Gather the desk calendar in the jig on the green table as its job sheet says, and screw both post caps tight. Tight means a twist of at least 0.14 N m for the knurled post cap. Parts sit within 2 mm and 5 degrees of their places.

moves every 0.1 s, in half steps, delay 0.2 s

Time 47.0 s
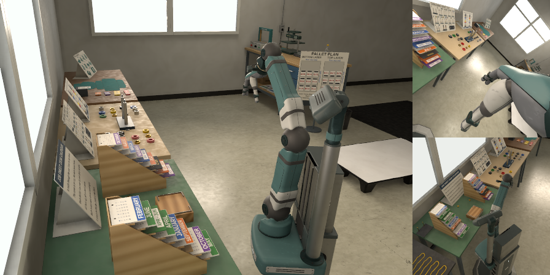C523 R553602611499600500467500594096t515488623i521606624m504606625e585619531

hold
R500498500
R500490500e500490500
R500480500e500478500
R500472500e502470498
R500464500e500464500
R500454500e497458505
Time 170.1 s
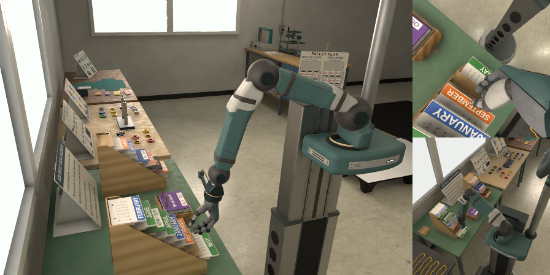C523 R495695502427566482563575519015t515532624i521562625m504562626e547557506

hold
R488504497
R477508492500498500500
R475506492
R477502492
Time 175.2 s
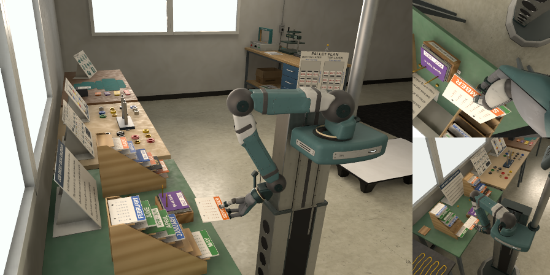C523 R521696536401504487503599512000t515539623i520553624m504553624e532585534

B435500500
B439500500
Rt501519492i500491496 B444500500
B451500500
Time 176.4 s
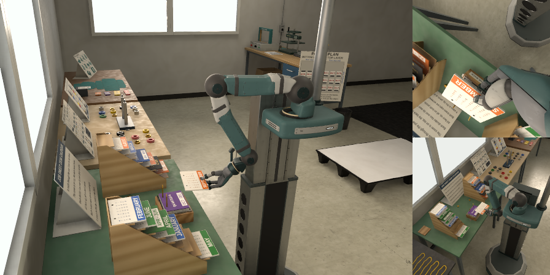C523 R502696588401505487503599511000t515539623i521553624m504554624e514585586

hold
hold
R478494490501498494500
R456486481502494486500
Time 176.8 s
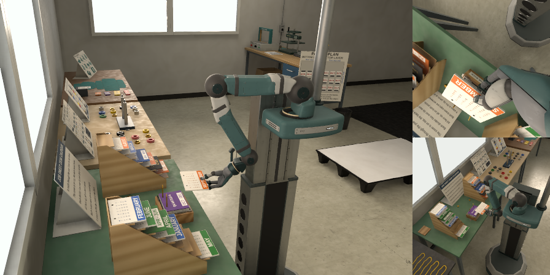C523 R502696588401505487503599511000t515539623i521553624m504554624e514585586

R439480474503492482500
R432478471503492477500
R436484472502494479500
R442492477503494484500
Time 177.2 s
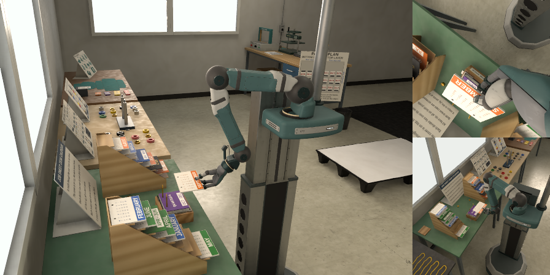C523 R494694584402513484511599513000t515539623i521553624m504554624e515574583

R453500482503496488500
R464504487501498492500
R481504494
Rt502519492i499492497
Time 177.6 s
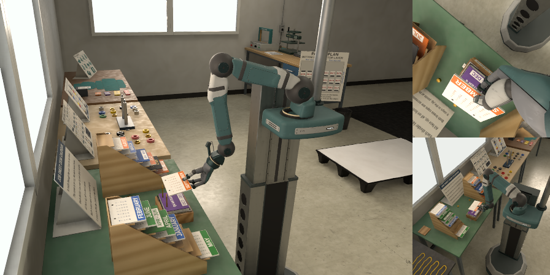C523 R482692579405526480523596515000t515539623i521553624m504554624e518563581

hold
hold
R501506498
R501512498
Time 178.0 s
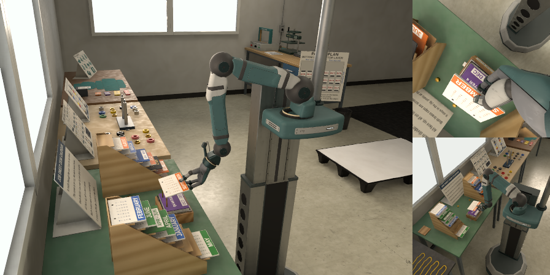C523 R479693578406527480524596516000t515539623i521554624m504554624e518563580

R500516500
R502516501
R502516501
R500514500
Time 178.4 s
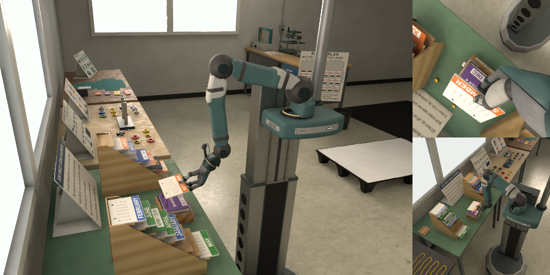C523 R479695578406527480524596516000t515539623i521554624m504554624e518565580

R500510500
hold
hold
hold
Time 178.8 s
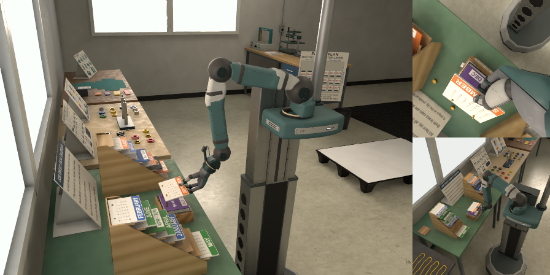C523 R479698578406527480524596516000t515539623i521554624m504554624e517568580

R501502498501500498500t501510496i500496498m500497499
R501506498502500496500t501500500i500499500m500499500
R500510500500500496500t500498500i500502500m500502500
R500510500501500494500t500496500i500504500m500504500
R500512500503500488500i500504500m500505500
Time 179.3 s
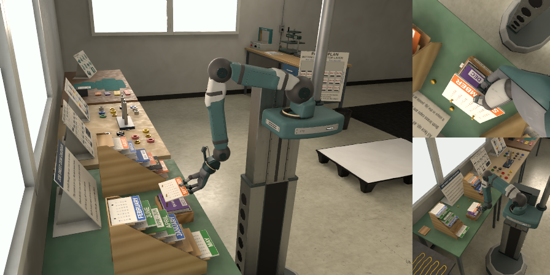C523 R479699578406528480525595516000t515539623i521554624m504554625e517568580

R498516499503500484500
R497516501502500481500
R497516501502500481500
R498516499502500481500
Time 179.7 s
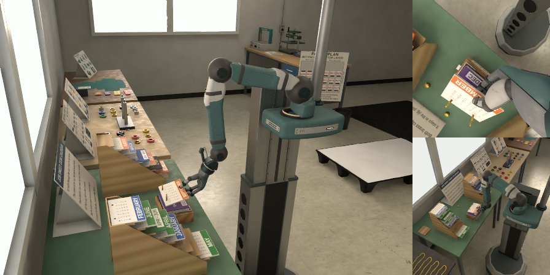C523 R480702578408535480532593517008t515535624i521558625m504558625e517568580

R500516500501500483500
R507514503502500486500
R515512506501500487500
R522508510501502492500
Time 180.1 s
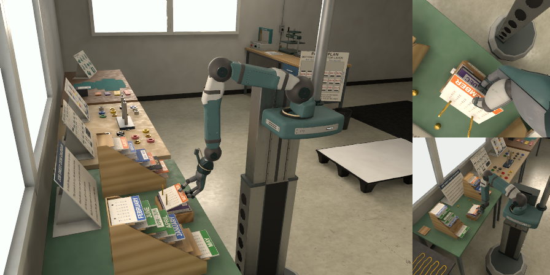C523 R479706578415548481545587518010t515535624i521559625m504559625e517568580

R532500512500504496500
R549484517499506497500
R562466523498508499500t500499500m500501500
R560452522499506502500i500501500m500502500
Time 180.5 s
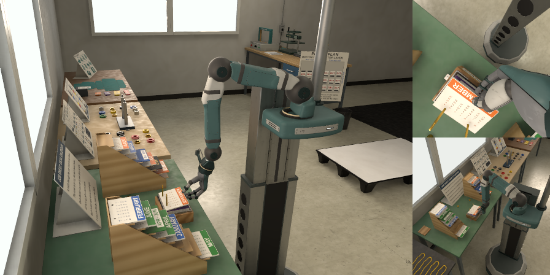C523 R484708580418554482551584518010t515535624i521559625m504559625e517567581

R549446517499504502500t500498500i500502500
R534458512499502502500t500498501
R518476508
R507490503
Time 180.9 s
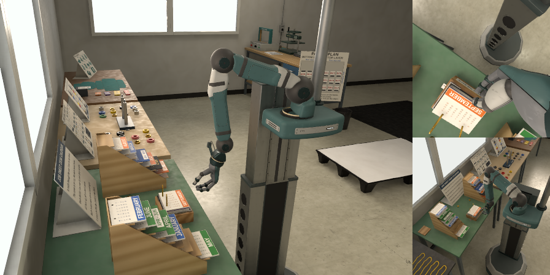C523 R496700584417554485552584515011t515534624i521560625m504561625e520558584

hold
R500500500500500500500
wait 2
B497500500
B489500500
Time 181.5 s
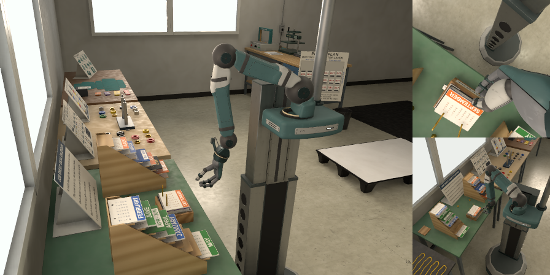C523 R499695585416553486551585515014t515532624i521561625m504561625e521555584

B477500500
B464500500
B454500500
B446500500
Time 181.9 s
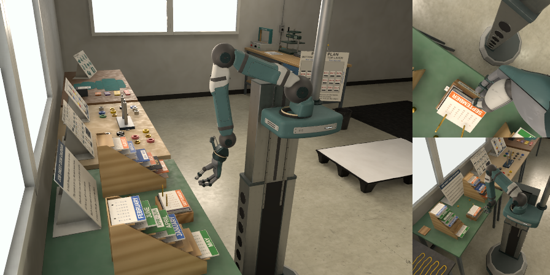C523 R498695590416553486551585515014t515532624i521561625m504561625e519555589

B441500500
B437500500
B436500500
B438500500
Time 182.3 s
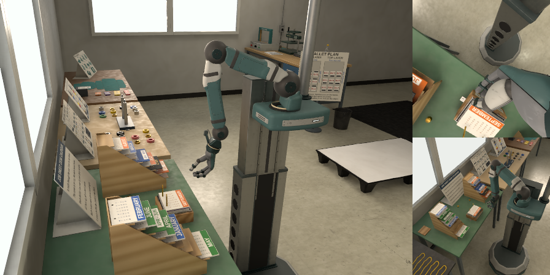C523 R490695611416553486551585515014t515532624i521561625m504561625e512555610

B442500500
B448500500
B457500500
B468500500
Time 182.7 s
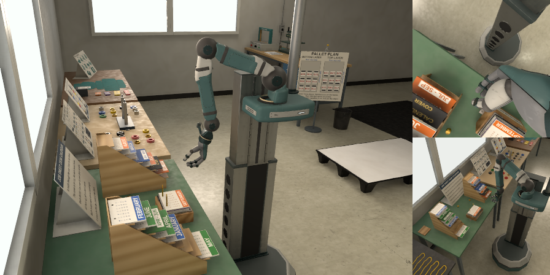C523 R482695634417553486551585515014t515532624i521561625m504561625e503555636

B480500500
B491500500
hold
hold
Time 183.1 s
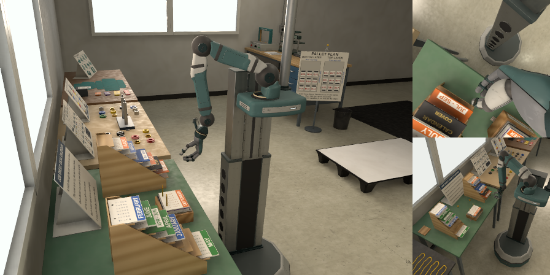C523 R476695651417553486551585515014t515532624i521561625m504561625e498555650

hold
hold
hold
hold
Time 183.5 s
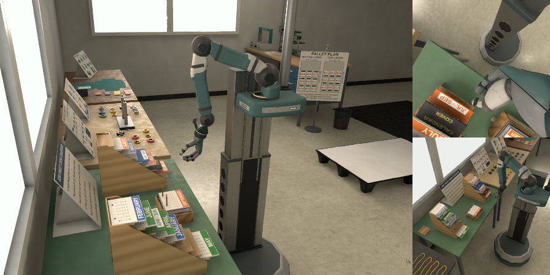C523 R476695651416553486551585515014t515532624i521561625m504561625e498555650

R474486495
R446472490501498498500
R428462486
R416456483501498498500
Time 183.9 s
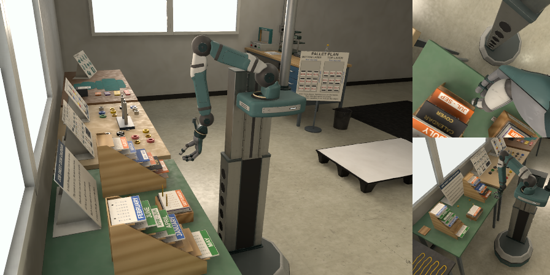C523 R474694651416553486551585515014t515532624i521561625m504561625e498554650

R412452482502496496500
R410452481
R410452481499498497500
R412454482
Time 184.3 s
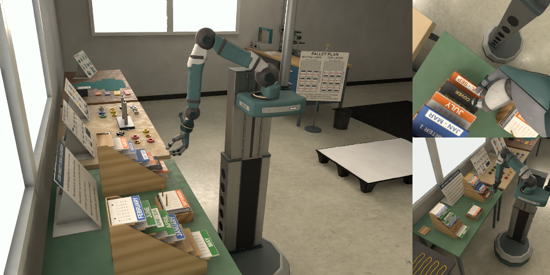C523 R456685648418555484553583516014t515532624i521561625m504561625e502546649

R412454482501498498500
R412454482502498496500
R412462482501498494500
R417472479501498494500
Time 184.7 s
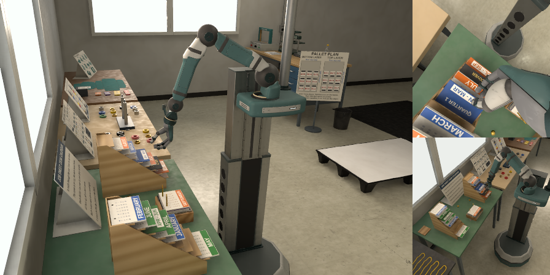C523 R437675643419557483554582517014t515532624i521561625m504561625e504543648

R426486479501498492500
R436496481501498487500
R454502485502498490500
R474502491501500494500
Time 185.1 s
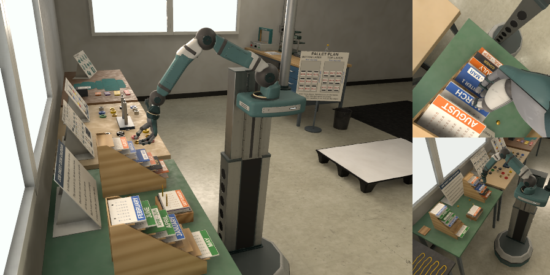C523 R421669640422560482558580518014t515532624i521561625m504561625e501548646

R489502495
R498500499
hold
hold
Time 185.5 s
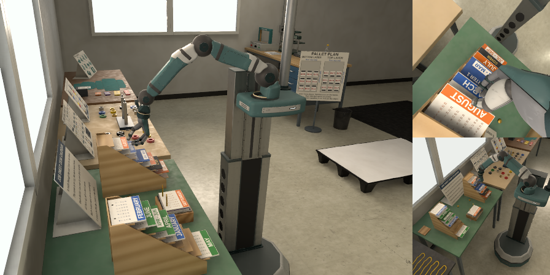C523 R412669637427566482563575519014t515532624i521561625m504561625e499554645

hold
R488504497
R476508494499498502500
R475508491
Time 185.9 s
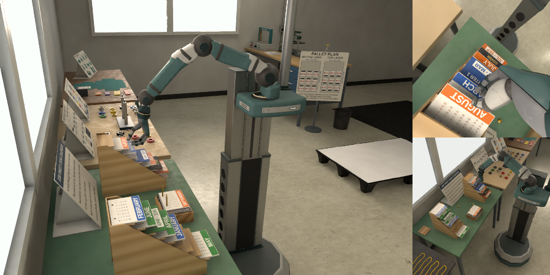C523 R412669637427566482563575519014t515532624i521561625m504561625e499554645

R477504492500498500500
R479502493
R482500492
R489500495
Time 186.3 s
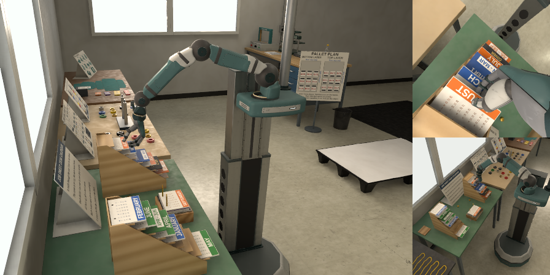C523 R407671635427566481563575520014t515532624i521561625m504561625e497559645

R496500498
hold
hold
Rt500506500i500497501m500496501
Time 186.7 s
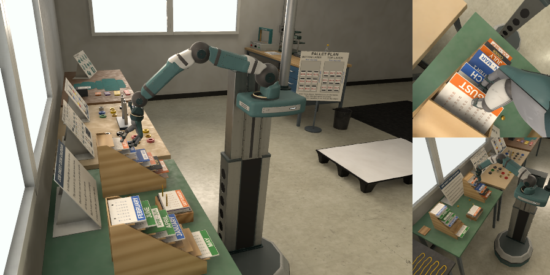C523 R405671634427566481563575520014t515532624i521561625m504561625e496561644

hold
Rt500506500i500495500m500495500
Rt500501500i500499500m500494500
Rt500502499i500497499m500499499
Rt501510497i500493498m501498499
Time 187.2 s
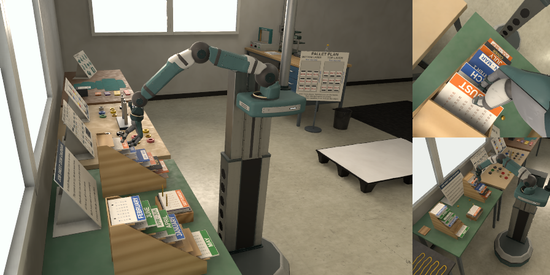C523 R405671634427565481562576520008t515536625i521560626m504558626e496561644

Rt502518494i499488496m501496497
Rt502523491i499486494m501493496
R502500501499500502500
R507502503499500508500i499487495
R514502504497500516500
